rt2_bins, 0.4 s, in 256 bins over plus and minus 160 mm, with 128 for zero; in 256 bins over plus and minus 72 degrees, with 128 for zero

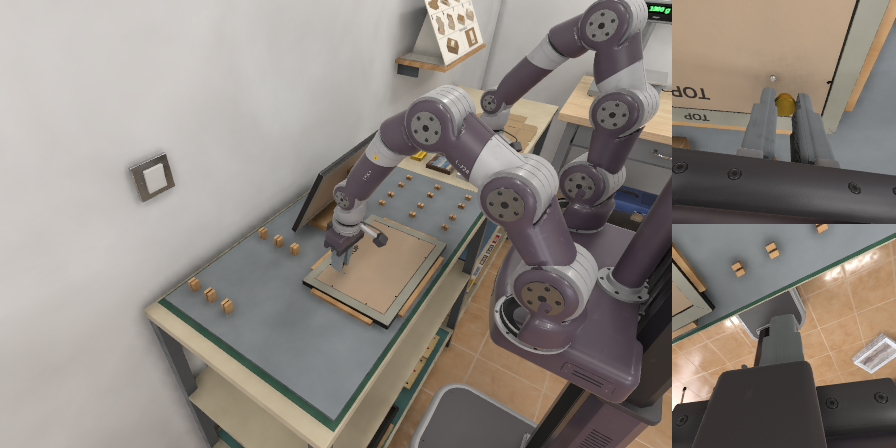R 315 -262 180, 0 0 -100, -27 -96 0, 0. L 498 152 70, 13 -1 -99, 8 100 0, 18. Base. Camera 94 747 758, 45 -64 -62, -82 -58 0

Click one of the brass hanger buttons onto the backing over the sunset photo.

0 128 128 128 128 128 128 255 126 120 125 129 128 125 255 128 128 128
